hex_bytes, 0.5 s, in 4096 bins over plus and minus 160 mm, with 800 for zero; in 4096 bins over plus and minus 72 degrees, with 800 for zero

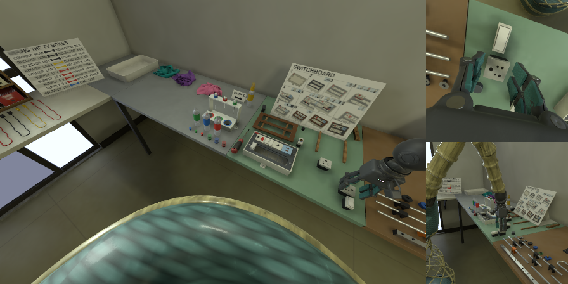R 552 546 215, 1 100 0, -84 0 55, 56. Base. Camera 602, 0 77 63, 100 0 0

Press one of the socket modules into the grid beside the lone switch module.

80680386E800800800810800800800
